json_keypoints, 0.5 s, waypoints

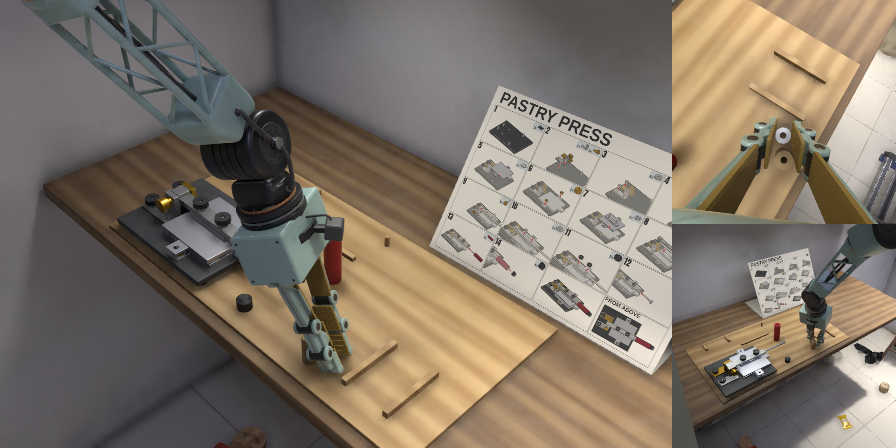R 923 -312 37, 14 -31 -94, -91 -40 0, 25. Base. Camera 382 -864 844, 56 57 -60, 71 -70 0
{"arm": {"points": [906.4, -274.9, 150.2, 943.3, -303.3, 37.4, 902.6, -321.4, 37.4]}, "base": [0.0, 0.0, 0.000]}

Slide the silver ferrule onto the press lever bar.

{"arm": {"points": [906.3, -274.8, 164.6, 938.9, -305.3, 51.8, 906.9, -319.4, 51.8]}}
